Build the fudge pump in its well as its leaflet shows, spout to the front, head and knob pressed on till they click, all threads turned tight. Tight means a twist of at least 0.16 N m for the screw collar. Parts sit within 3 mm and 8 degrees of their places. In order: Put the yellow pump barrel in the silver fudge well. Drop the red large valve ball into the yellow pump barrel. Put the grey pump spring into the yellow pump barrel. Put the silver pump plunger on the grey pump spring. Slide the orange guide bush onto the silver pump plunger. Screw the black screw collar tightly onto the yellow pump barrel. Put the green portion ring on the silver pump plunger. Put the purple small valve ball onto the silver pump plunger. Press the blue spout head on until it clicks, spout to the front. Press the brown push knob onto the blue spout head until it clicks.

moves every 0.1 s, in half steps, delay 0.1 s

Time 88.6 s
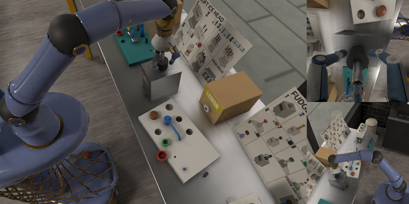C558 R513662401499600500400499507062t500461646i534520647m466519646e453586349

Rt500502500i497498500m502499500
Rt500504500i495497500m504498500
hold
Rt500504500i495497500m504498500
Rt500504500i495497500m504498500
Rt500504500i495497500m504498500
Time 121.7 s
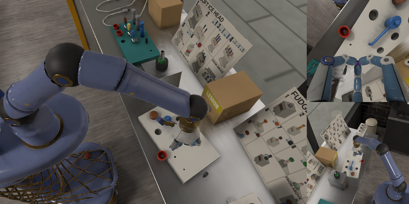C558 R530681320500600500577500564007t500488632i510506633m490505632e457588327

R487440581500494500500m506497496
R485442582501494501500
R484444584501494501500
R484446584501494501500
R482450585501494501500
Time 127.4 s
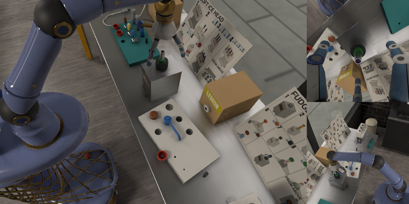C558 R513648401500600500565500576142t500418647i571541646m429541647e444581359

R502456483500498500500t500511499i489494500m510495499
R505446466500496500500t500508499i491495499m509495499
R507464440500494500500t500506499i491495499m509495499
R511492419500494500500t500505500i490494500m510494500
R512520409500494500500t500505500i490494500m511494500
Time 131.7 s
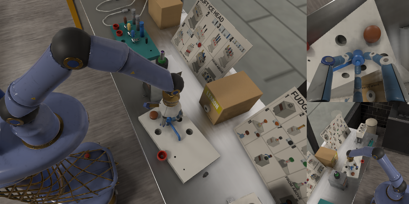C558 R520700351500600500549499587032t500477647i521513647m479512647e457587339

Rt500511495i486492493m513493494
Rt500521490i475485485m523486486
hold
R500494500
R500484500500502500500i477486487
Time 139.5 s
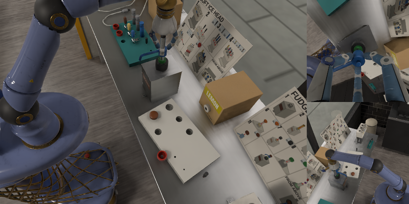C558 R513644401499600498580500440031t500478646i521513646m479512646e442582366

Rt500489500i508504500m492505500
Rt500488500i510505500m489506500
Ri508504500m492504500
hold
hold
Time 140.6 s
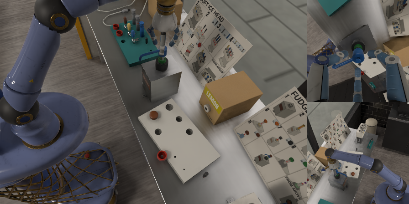C558 R513639401499600498579500439055t500465646i531518647m469518646e442582365

R485488428500518500500
R482526414500516500500
R485554420500516500500
R485572431500518500500
R487580438500518500500
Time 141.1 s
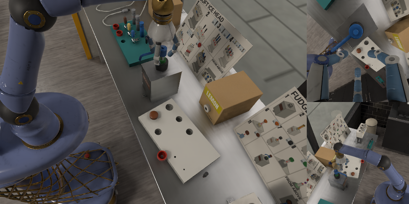C558 R510639383499600500569500427055t500465646i531518647m469518646e434574356

R489584442499518499500
R489588448499516499500
R489590454500516500500
R492592456500518500500
R493596463501518499500
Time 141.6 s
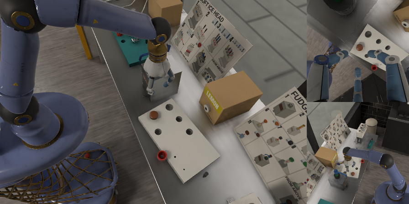C558 R506664367499600500555500417055t500465646i531518647m469518646e433572352

R494598469501516499500
R494594478499516499500
R497588486499514499500
R498570493501510499500
R498546496501506499500
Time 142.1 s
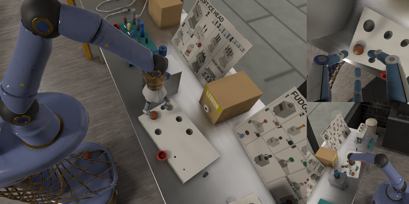C558 R505690360499600500541500409055t500465646i531518647m469518646e441578355

R497524497
R499508499
hold
hold
hold
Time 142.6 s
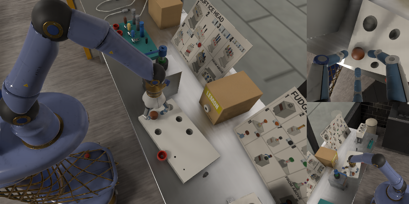C558 R505697359500600500539500408055t500465646i531518647m469518646e444580355

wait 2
R500508500
R500516500
R500524500
R500528500
R500522500
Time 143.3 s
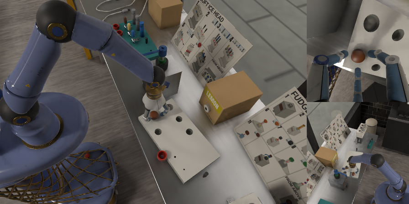C558 R505700359500600500539500408055t500465646i531518647m469518646e446582356

R500514500
R500506500
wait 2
Rt500502500i498498500m502499500
Rt500504500i496497500m504498500
hold
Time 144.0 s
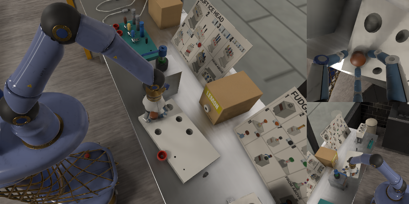C558 R505704359500600500539500408055t500465646i531518647m469518646e448583356

Rt500504500i496498500m504498500
R500500500t500504500i496498500m504498500
Ri496498500
Rt500504500i496498500m503498500
Rt500504500i496498500m503498500
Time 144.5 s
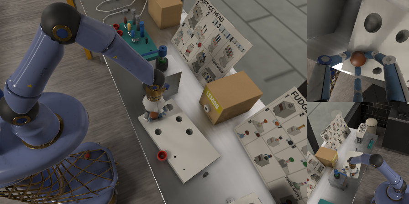C558 R505704359500600500539500408042t500471646i525514647m475515646e448583356

Ri496498500m503498500
Rt500499500i500499500m504498500
Rt500506498i491494496m509495497
Rt500515494i481489490m518489491
R500498500t500519492i476487487m521488488
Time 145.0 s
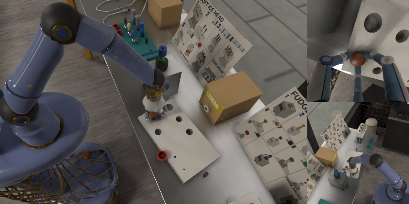C558 R505704359500600500539500408036t500473646i522512646m478513646e448583356

R500488500t500515494i481490491m517490491
R500474500500498500500i482490491
R501452501500494500500
R500432503500488500500
R502414507500484500500t500515494i482489491m518489491
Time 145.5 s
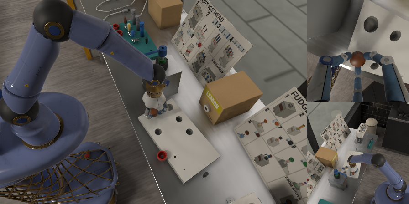C558 R505696359500600500542500409034t500474646i521512646m478512646e445580355

R502406513499484501500t500518492i479488489m521488489
R503406517499482501500t500520491i477486487m523487487
R505406521499482501500i476486486m524486486
R506406528499482501500t500520491
R507410534500482500500
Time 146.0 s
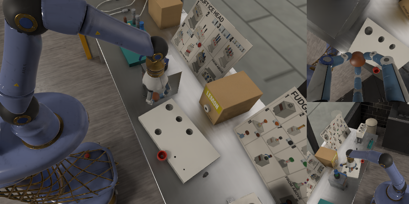C558 R505672363500600500555500417033t500475646i521512646m479512646e434573352

R508412538500484500500
R510414542499484501500
R511418552500482503500
R513424559501482501500
R513430565500482500500
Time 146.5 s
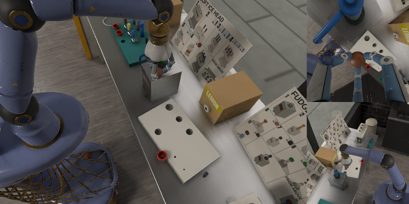C558 R508646376500600500570500428033t500475646i521512646m479512646e431571353

R515440572500482500500
R516458576501484501500
R516478570501488501500
R513494553500492500500
R507502534
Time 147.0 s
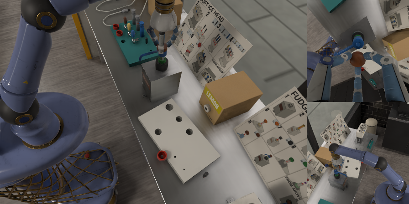C558 R512633394500600500579500439033t500475646i521512646m479512646e438577360

R502502516
Rm523485486
R500500500
hold
hold
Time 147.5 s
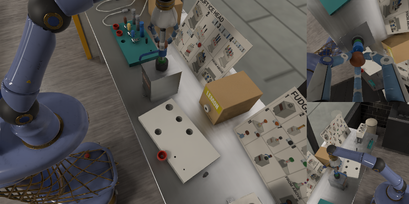C558 R513634398500600500579499439033t500475646i521512646m478512646e440580363

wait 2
R501502501
R502504504501500501500
R502506507
R503508508500500503500
R503508508i477485487m524485486
R502508507
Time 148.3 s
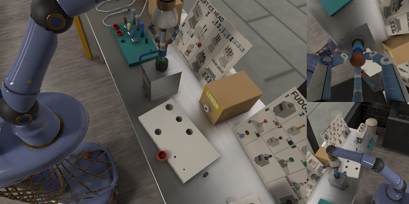C558 R513635399499600500579501439033t500475646i521512646m478512646e441581364

R502506507500500503500
R500508506
R502510504
R500508503
R500510500
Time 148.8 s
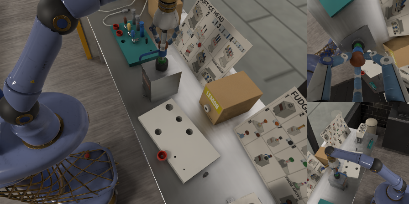C558 R514638401497600500579502439033t500475646i521512646m478512646e443583365

R500510500
R500508500
R500508500
R500512500
R500516500
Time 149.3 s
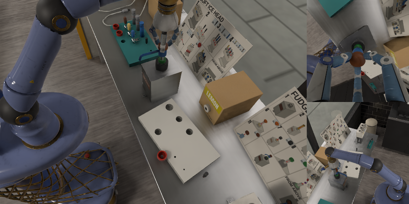C558 R514640401498600500579502439033t500475646i521512646m479512646e443583365

R500520500
hold
R501514501i475486486m524486486
R503510500
R503506500
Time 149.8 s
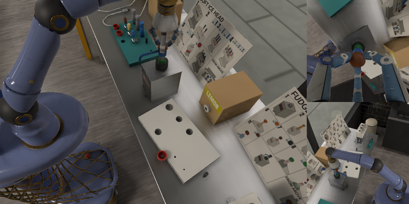C558 R514640401498600500579502439033t500475646i521512645m479512645e443583365

R500504500
hold
hold
R500500500
hold
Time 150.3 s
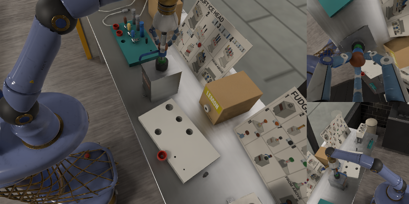C558 R514640401498600500579502439033t500475646i520512645m479512645e443583365

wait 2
Rt500518492i478487488m522487488
Rt500508497i489494496m510494496
Rt500499500i500500501m500500501
Rt500499500i501500500m499500500
Rt500499500i501501500m499501500
Rt500498500i501501499m499501499
Rt500497500i503502500m497502500
Rt500491500i509505500m492504500
Rt500493500m493504500
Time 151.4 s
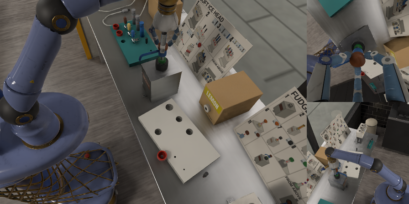C558 R514640401497600500579502439039t500472646i523513646m476514646e443583365

Ri506503500m495503500
hold
R500492500
R500484500
R499468499
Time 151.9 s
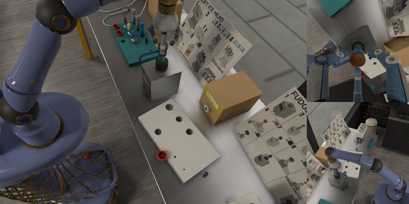C558 R514639401497600500579502439056t500464646i531518646m469518646e443583365

R494450494
R481446488504500493500
R466456481511500483500
R458468477513500474500
R458480477515500473500
